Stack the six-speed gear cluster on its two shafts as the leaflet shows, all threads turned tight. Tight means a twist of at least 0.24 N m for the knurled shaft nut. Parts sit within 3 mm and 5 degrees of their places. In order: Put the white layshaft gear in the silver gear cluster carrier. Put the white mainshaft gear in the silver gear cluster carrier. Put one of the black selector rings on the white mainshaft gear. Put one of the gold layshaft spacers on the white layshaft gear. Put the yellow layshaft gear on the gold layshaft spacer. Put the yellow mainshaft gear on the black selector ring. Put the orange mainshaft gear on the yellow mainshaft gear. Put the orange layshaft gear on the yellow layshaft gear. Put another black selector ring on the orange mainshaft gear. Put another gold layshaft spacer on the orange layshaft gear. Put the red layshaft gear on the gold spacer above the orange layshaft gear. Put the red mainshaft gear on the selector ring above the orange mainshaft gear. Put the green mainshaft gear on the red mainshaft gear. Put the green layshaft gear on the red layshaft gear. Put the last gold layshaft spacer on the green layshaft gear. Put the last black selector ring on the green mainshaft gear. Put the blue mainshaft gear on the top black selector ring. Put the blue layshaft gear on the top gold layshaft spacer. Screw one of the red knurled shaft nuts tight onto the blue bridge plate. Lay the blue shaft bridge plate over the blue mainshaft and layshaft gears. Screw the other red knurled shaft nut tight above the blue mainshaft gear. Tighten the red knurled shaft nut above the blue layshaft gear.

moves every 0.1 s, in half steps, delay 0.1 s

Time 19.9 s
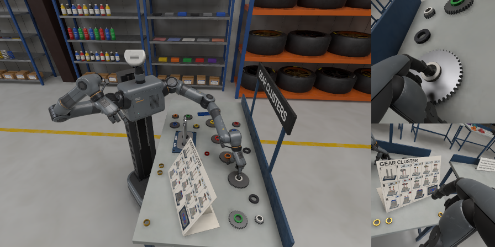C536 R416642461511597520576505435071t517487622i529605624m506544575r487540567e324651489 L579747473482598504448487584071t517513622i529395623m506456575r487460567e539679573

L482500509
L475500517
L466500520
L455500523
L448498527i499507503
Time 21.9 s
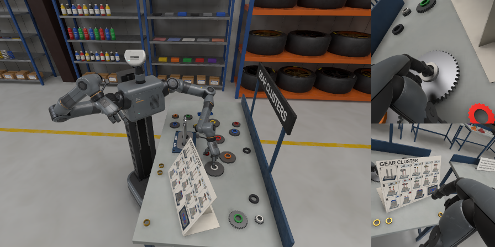C536 R416642461510597520576505435071t517487622i529605624m506544575r487540567e324651489 L541747495483598504447487584069t517513622i529398624m506456575r487460567e543678603

L502478499
L500484500
Li500497499
Li501491498
L500500500i501490498
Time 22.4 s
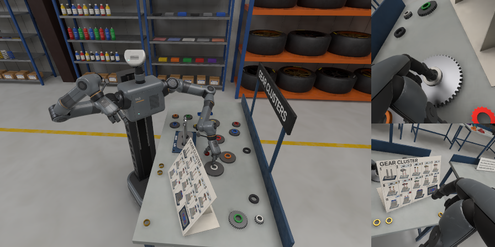C536 R416642461511597520576505435071t517487622i529605624m506544575r487540567e324651489 L542743494482598504448487584066t517513622i528405626m506456575r487460567e544676602

hold
L501498502i500498499
L505484504
L513468508
L532458519500494500500e506460523
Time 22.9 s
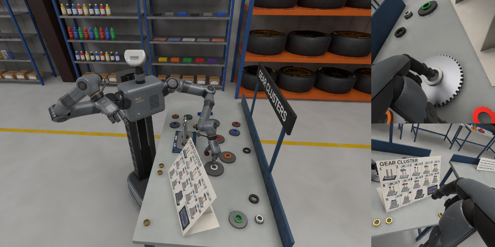C536 R416642461511597520576505435071t517487622i529605624m506544575r487540567e324651489 L543742494482598504448487584069t517513622i529398625m506456575r487460567e544675603

L552454531498486501500
L564452542495476503500
L570454547494468506500
L575456548494466506500
L575460548495466503500
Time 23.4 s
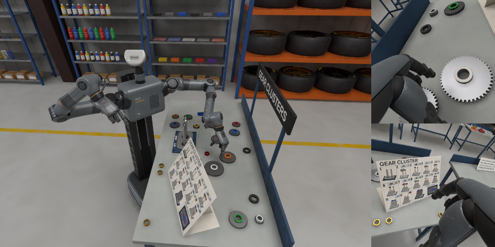C536 R416642461511597520576505435071t517487622i529605624m506544575r487540567e324651489 L557730503480598498434488575069t517513622i529399625m506456575r487460567e544664612

L575466548494464502500
L576470550492464503500
L579476551492464503500
L579482551494464502500
L580486552494464502500
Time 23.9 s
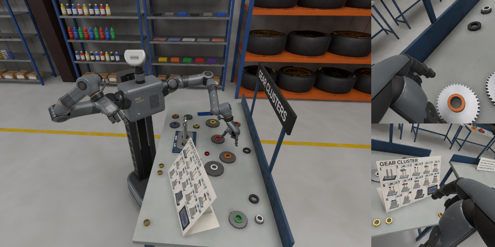C536 R416642461511597520576505435071t517487622i529605624m506544575r487540567e324651489 L578720516480597484414490549069t517513622i529399625m506456575r487460567e541655622

L580490552493464500500
L580492552493464500500
L579496553493464500500e496486505
L579496551492464498500
L580498552493464497500
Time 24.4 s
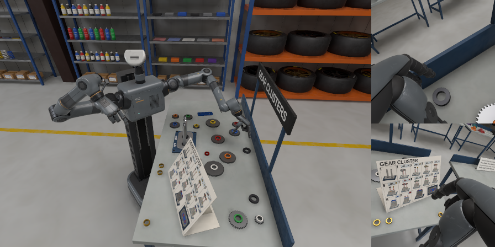C536 R416642461511597520576505435071t517487622i529605624m506544575r487540567e324651489 L601718530486595471402491517069t517513622i529399625m506456575r487460567e539651626

L579500553493464497500
L578500552493464497500
L579498551493464497500
L579498551493466497500
L575498548495470496500
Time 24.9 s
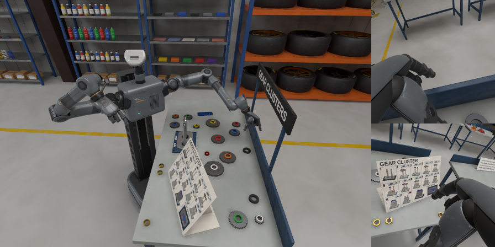C536 R416642461511597520576505435071t517487622i529605624m506544575r487540567e324651489 L623717544499592462402493484069t517513622i529399625m506456575r487460567e539653626

L570498544497474495500
L559498538498482497500
L542500527499492498500
L522500514
hold
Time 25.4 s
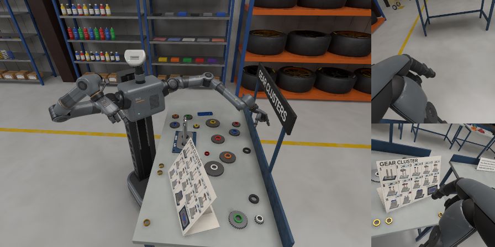C536 R416642461511597520576505435071t517487622i529605624m506544575r487540567e324651489 L641717555509591460407494465069t517513622i529399625m506456575r487460567e541658621

hold
hold
hold
hold
B498500497
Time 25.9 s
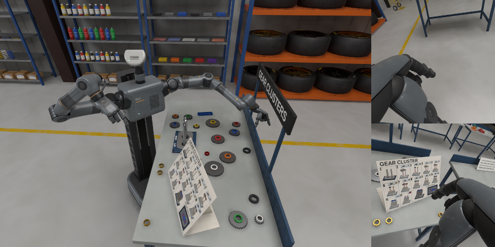C536 R416642461511597520576505435071t517487622i529605624m506544575r487540567e324651489 L642717556509591460407494465069t517513622i529399625m506456575r487460567e541659621

B492500486
B483500470
L496494498 B474501454
R487498506 L493492500499500498500 B467502442
L493494500 B463502435
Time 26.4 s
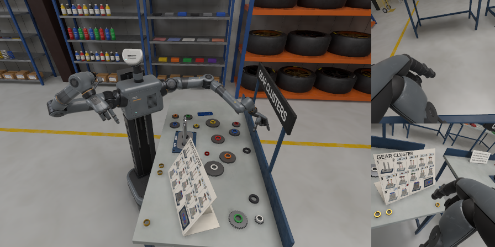C536 R399643469512597519569506428071t517487622i529605624m506544575r487540567e313651503 L634717538505591459403494475069t517513622i529399625m506456575r487460567e541659616

B461502434
B461502434
B462502435
B466502441
B472501452
